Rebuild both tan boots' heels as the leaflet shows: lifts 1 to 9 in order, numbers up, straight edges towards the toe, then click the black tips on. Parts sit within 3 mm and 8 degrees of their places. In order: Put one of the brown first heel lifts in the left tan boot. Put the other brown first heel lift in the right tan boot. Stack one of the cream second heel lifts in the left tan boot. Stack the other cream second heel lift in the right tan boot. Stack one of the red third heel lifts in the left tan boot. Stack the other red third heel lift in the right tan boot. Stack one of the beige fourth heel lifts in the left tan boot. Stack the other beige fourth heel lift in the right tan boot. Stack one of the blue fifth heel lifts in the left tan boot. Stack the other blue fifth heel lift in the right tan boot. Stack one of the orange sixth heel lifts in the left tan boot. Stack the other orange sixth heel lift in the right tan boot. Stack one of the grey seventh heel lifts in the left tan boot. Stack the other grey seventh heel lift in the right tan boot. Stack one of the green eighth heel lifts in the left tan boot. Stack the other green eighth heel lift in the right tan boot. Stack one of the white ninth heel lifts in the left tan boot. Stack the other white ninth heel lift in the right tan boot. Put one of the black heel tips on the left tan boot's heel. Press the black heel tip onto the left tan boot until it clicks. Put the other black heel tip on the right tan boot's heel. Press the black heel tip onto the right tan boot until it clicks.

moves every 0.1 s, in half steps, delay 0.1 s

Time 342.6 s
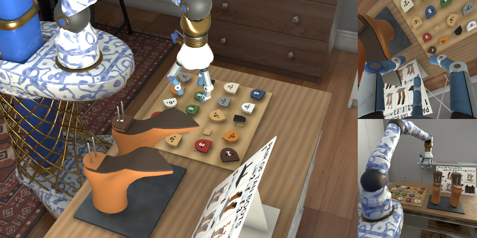C542 R509711509498600500600502501059t500463646i532518646m467519647e451635574

R578600514499536497500
R564612512499532497500
R552618508499526497500
R538622507499518496500
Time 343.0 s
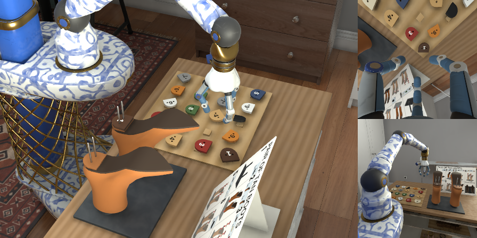C542 R524733512498600500597502478059t500463646i532518646m467519647e464648571

R526622505499510496500
R512602502499504497500
R504580501
R497554501
